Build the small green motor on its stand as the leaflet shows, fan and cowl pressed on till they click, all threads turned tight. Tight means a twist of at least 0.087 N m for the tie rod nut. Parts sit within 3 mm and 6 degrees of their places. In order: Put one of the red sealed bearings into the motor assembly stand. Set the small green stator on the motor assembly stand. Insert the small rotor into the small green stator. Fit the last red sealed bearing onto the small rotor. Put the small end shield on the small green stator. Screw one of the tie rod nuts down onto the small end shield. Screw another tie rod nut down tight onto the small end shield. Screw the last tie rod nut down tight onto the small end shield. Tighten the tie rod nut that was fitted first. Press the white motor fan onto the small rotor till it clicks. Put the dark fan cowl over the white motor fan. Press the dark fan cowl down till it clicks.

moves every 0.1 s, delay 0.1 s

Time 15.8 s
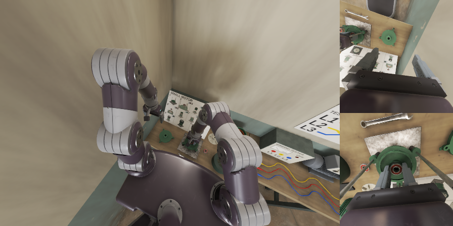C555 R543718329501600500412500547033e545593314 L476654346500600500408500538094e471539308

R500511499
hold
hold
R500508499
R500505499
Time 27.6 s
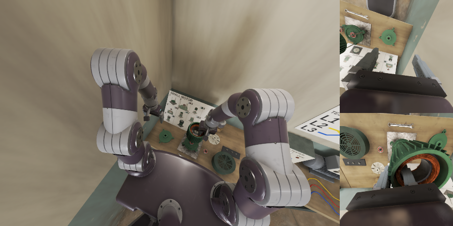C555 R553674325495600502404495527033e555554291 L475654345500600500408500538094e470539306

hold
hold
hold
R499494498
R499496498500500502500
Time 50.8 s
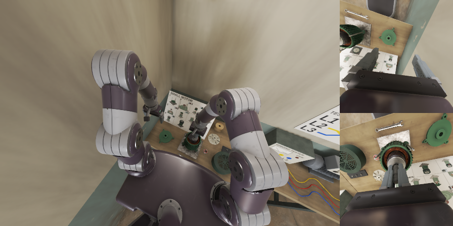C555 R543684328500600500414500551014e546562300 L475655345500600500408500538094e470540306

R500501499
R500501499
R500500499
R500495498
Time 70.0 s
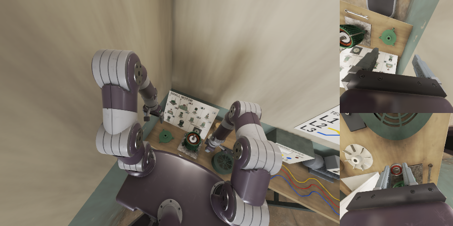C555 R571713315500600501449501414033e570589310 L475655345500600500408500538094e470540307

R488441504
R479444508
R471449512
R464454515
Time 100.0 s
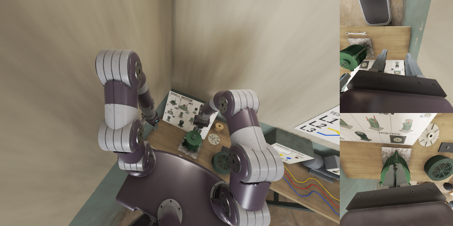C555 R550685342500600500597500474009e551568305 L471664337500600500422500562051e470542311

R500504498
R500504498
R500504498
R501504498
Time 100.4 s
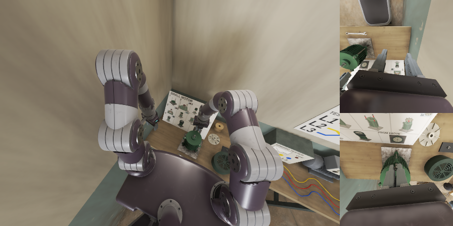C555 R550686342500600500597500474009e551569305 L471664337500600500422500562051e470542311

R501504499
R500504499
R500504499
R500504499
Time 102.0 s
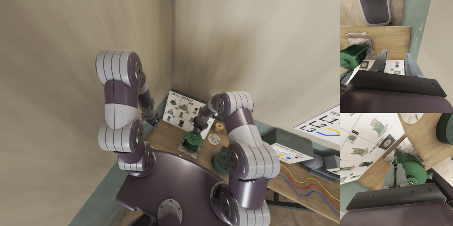C555 R551691342500600500540500409009e552573307 L472664337500600500422500562051e470542311

R502501498500558500500
R502501498500557500500
R502501498500558500500
R502501498500558500500 L501499498
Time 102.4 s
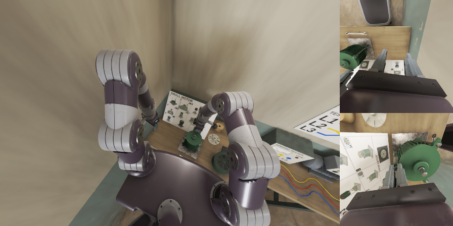C555 R551691342500600500456500410009e552573307 L472664337500600500422500562051e470542311

R501501497500558500500
R501501497500557500500
R501501497500557501500e501499504 Le500500499
R501501497500558501500
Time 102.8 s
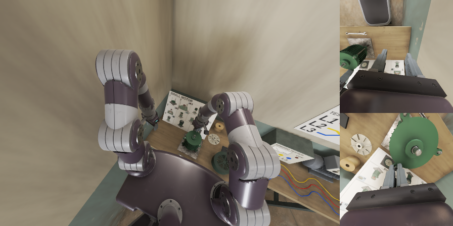C555 R550691342500600500403500476009e551573307 L471664337500600500422500562051e470542311

R501501497500557500500 L500499499500500500500
R501501497500557500500
R500501497500558501500
R500501497500557501500
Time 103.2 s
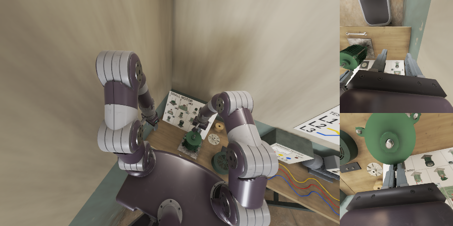C555 R551691342500600500420500559009e552573308 L471664337500600500422500562051e470542311

R500501497500557501500
R500501498500558501500
R500501498500557501500
R500501498500558501500
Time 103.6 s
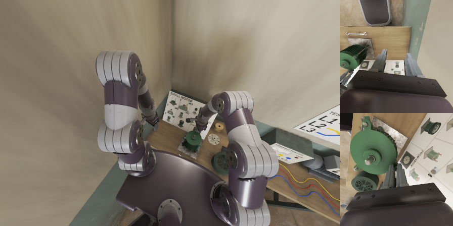C555 R551691342500600500494500600009e552573308 L471664337500600500422500562051e469542311

R500501498500558501500
R500501499500553500510
R500501499500533500507
hold
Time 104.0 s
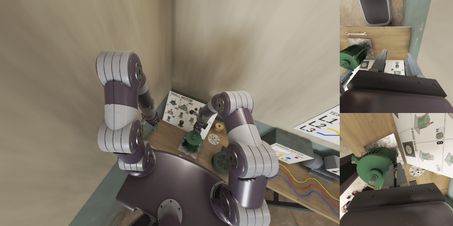C555 R551691342500600500567500574019e552573308 L471664337500600500422500562051e470542311

R500500499500502500500
hold
hold
R500499498500476500500
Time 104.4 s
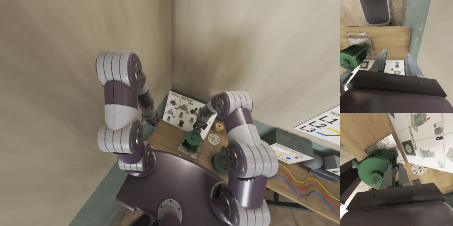C555 R551692342500600500570500571016e551573308 L471664337500600500422500562051e469542311

R500499499500451500500
R501499499500444500500
R501499499500443500500
R500499499500443500500
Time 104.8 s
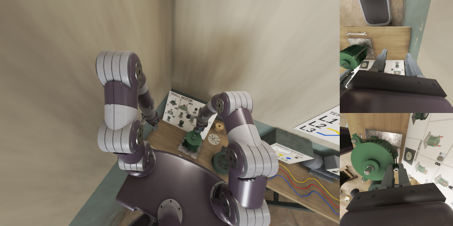C555 R551692342500600500509500600016e552573308 L471664337500600500422500562051e469542311

R500499498500443500500
R500500498500443500500
R501500499500443500500
R501499499500443500500
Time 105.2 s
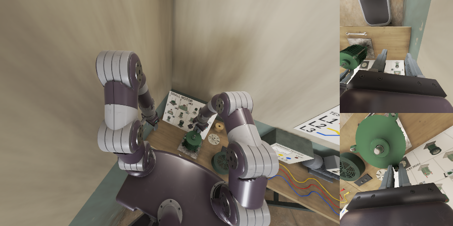C555 R551692342500600500429500571016e552573308 L471664337500600500422500562051e469542311

R500499499500443500500
R500499499500443500500
R500499499500443500500
R500499499500444500500
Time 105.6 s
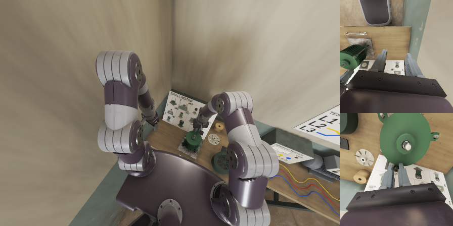C555 R551692342500600500400500492016e552573308 L471664337500600500422500562051e469542311

R501499499501443500500
R501499498501442500500
R500499498500443499500
R500499499500444499500
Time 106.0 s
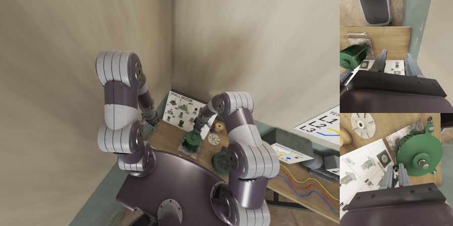C555 R551692342499600500443500418016e552573308 L471664337500600500422500562051e469542311

R500500499500443500500
R501500499500443500500
R501499499501444500500
R500499499501444500500
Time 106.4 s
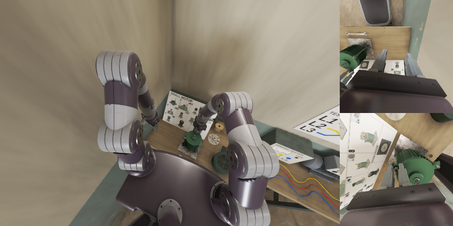C555 R551692342500600500526500403016e552574308 L471664337500600500422500562051e469542311

R500499498500443500500
R500499498500443500500
R500499499500448500500
R501499499501467500500
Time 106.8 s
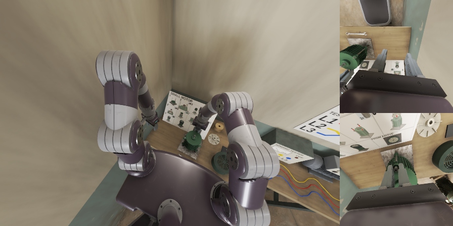C555 R551692342500600500590500457016e552573308 L471664337500600500422500562051e469542311

R501499499501488500492
R500499499500499500500
R501500498500505500500
R501500498500525500500
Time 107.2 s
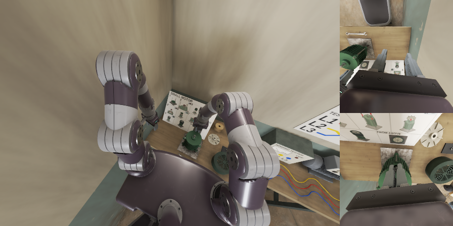C555 R551692342500600500597500474009e552573307 L471664337500600500422500562051e470542311

R501500498500546500500
R501500498500555500500
R501500499500557500500
R501500499500557500500
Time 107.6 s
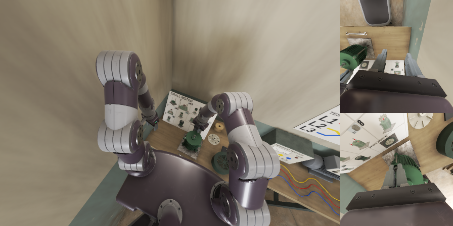C555 R551692342500600500559500419009e552573307 L471664337500600500422500562051e470542311

R501500499500557501500
R501500499500557501500
R501500498500557500500
R501500498500557500500
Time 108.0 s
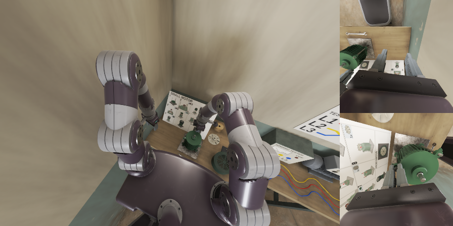C555 R551692342500600500475500403009e552574308 L471664337500600500422500562051e470542311

R501500498500556500500
R501500499499556500500
R501500499499557501500
R501500499500557501500
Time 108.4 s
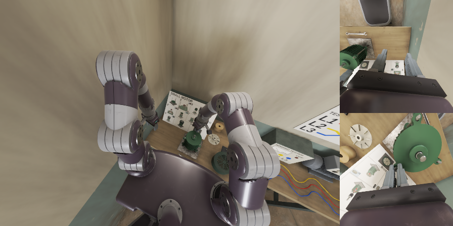C555 R551692342500600500410500456009e552574307 L471664337500600500422500562051e470542311

R501500499500557500500
R501500499500557500500
R501500499500557500500
R501500499500557500500
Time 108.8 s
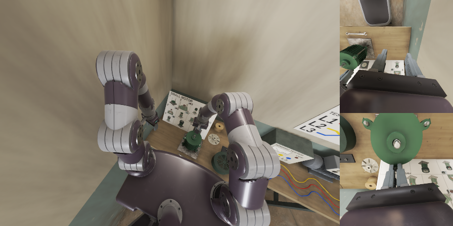C555 R551692342500600500409500541009e552574308 L471664337500600500422500562051e470542311

R501500499500557500500
R501500499500556500500
R501500499501557500500
R501500499501558500500
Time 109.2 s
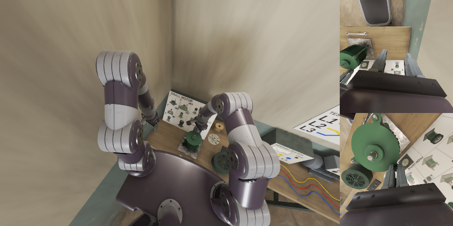C555 R551692342500600500472500596009e552574308 L471664337500600500422500562051e470543311

R501500499500557501500
R501500499500556501500
R501500499500553500507
R501500499500533500500
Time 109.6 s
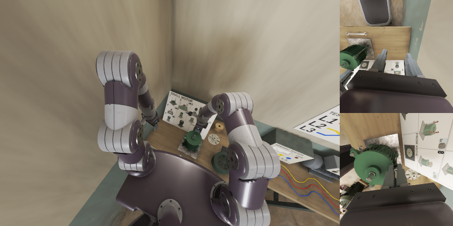C555 R551692342500600500555500583009e552574308 L471664337500600500422500562051e470542311

hold
R500499498
hold
hold
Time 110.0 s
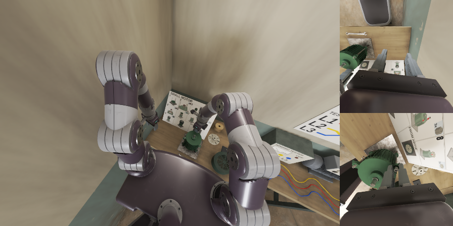C555 R551692342500600500570500571016e552574307 L471664337500600500422500562051e469542311

hold
hold
R501499499500476500500
R501499499500452499500
R500499499501444499500
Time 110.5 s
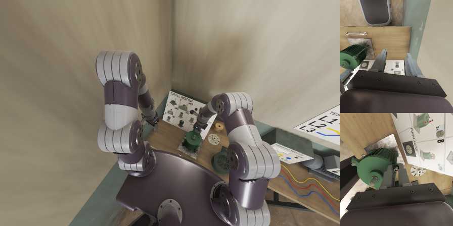C555 R551692342500600500559500581016e552574307 L471664337500600500422500562051e469542311

R500499499500443500500
R500499499500443500500
R500500499500443500500
R500500498500443500500
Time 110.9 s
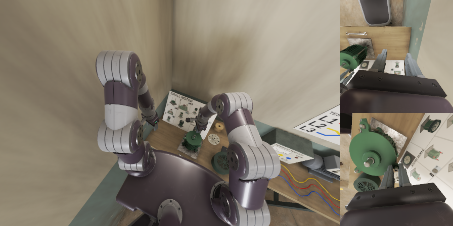C555 R551692342500600500477500597016e552574307 L471664337500600500422500562051e469542311

R501499498500443500500
R501499499500443500500
R500499499500444500500
R500499499500443499500
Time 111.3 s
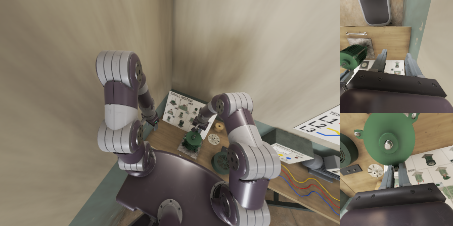C555 R551692342500600500411500545016e552574307 L471664337500600500422500562051e469542311

R500499498500442499500
R500499498500443500500
R501500499500444500500
R501500499500444500500
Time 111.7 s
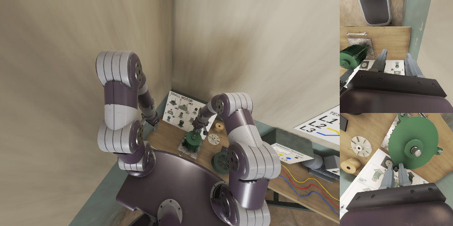C555 R551692342500600500409500460016e552574307 L471664337500600500422500562051e470542311

R500499499500443500500
R500499499500443500500
R500499499501444499500
R501499498501443500500
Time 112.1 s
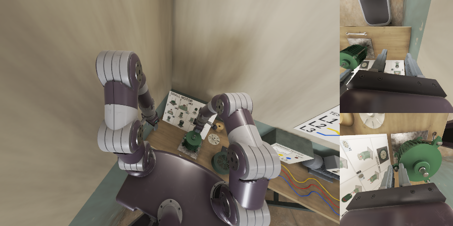C555 R551692342500600500472500404016e552574307 L471664337500600500422500562051e469542311

R500499498500443500500
R500499499500443499500
R501499499500444500500
R501499499500443500500
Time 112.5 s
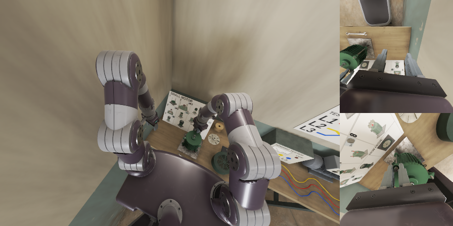C555 R550692342500600500555500417016e551574307 L471664337500600500422500562051e469542311

R500499499501448500500
R500499499501468500500
R500499499500489500492
hold
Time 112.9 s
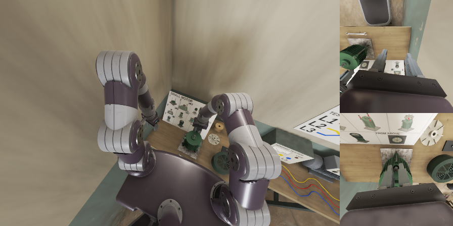C555 R551692342500600500596500473016e552574307 L471664337500600500422500562051e469542311

hold
hold
R501499499500504500500
R501500499500524500500
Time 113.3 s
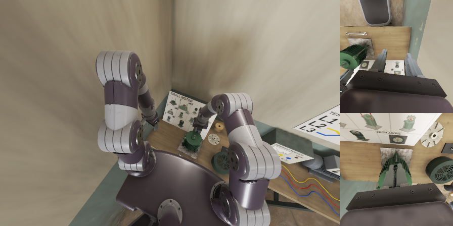C555 R551692342500600500597500475009e552574307 L471664337500600500422500562051e470542311

R501500499500546500500
R501500499500556500500
R501500499500557500500
R501500499500556500500
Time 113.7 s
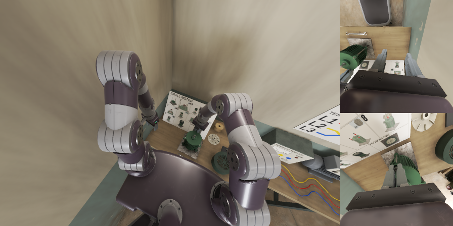C555 R551692342500600500567500425009e552574307 L471664337500600500422500562051e470543311

R501500499500557500500
R501500499500557500500
R501500499500557500500
R501500498500556500500
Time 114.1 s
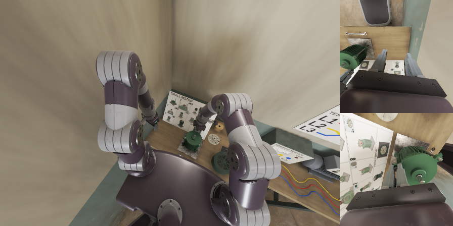C555 R551692342500600500486500401009e552574307 L471664337500600500422500562051e470543311

R501500498501557500500
R501500498500557500500
R501500498500557500500
R501500498500557500500
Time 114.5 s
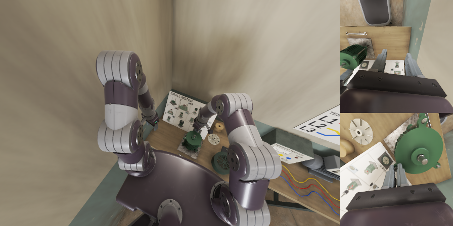C555 R551692342500600500415500447009e552574307 L471664337500600500422500562051e470542311

R501500498500557501500
R501500498500557501500
R501500498500556500500
R501500498500556500500
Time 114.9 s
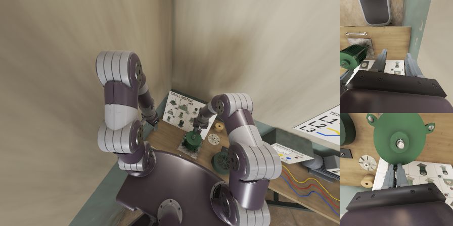C555 R551692342500600500405500531009e552574307 L471664337500600500422500562051e470542311

R501500498500557500500
R500500498500557500500
R500500498500557501500
R500500498500556501500
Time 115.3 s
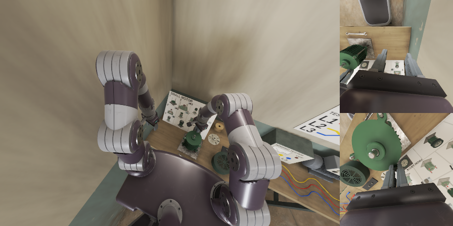C555 R551692342500600500463500593009e552574307 L471664337500600500422500562051e470542311

R501500499500556500500
R501500499500557500500
R500500499500553500506
R500500499500532500500
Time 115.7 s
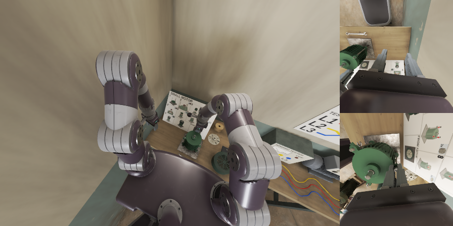C555 R551692342500600500547500588009e552574307 L471664337500600500422500562051e470542311

R501500499501511500500
hold
hold
hold
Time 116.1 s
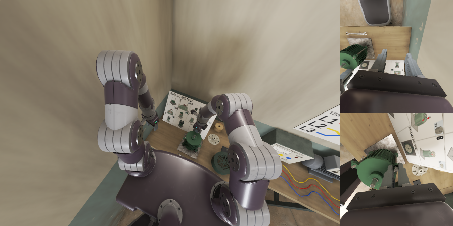C555 R551693342500600500571500571015e552574307 L471664337500600500422500562051e469542311

R500499499500476500500
R500499499500452500500
R500499499500444500500
R500499499500443500500
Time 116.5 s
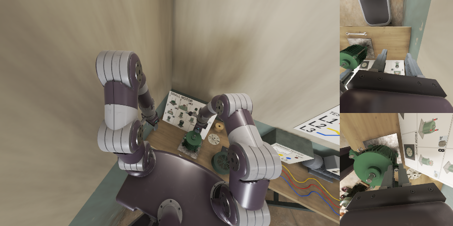C555 R551692342500600500541500591015e552574307 L471664337500600500422500562051e469542311

R500499499500443500500
R500499498500443500500
R501499498500443500500
R501499499500444500500
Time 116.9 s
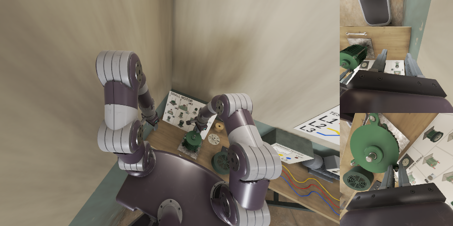C555 R550692342500600500456500590015e552574307 L471664337500600500422500562051e469542311

R500499499500443500500
R500499499500443500500
R500499499500443500500
R501499499501443500500
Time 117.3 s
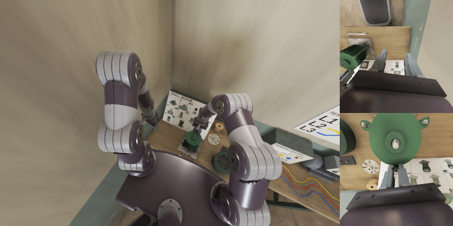C555 R550692342499600500403500524015e552574307 L471664337500600500422500562051e469542311

R501499498501443500500
R500499498500444499500
R500499499500443499500
R500499499500443500500
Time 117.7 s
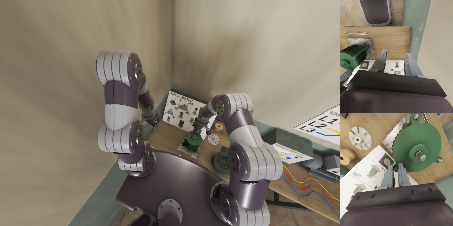C555 R551692342500600500419500442015e552574307 L471664337500600500422500562051e469542311

R501499499500444500500
R501499499501443500500
R500500499501443500500
R500500498500443499500
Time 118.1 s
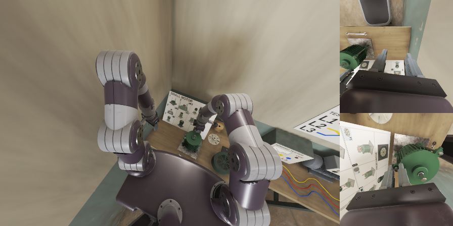C555 R551692342500600500493500400015e552574307 L471664337500600500422500562051e469542311

R500499498500443499500
R500499499500443500500
R501499499500444500500
R501499499500447500500
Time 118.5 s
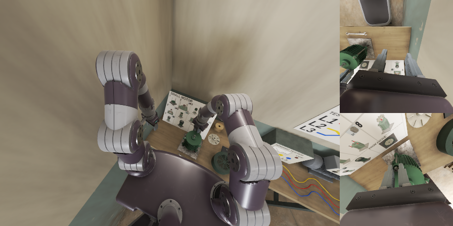C555 R551692342500600500572500431015e552574307 L471664337500600500422500562051e470542311

R500499499500467500500
R500499499500489500493
hold
hold
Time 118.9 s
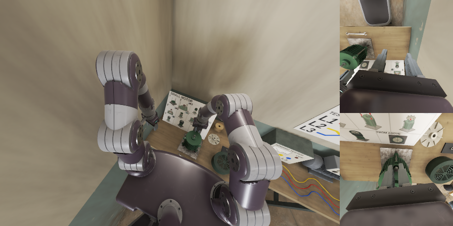C555 R550692342500600500597500475010e551574307 L471664337500600500422500562051e469542311

hold
R501499498501505500500
R501499498501525500500
R501499498500546500500
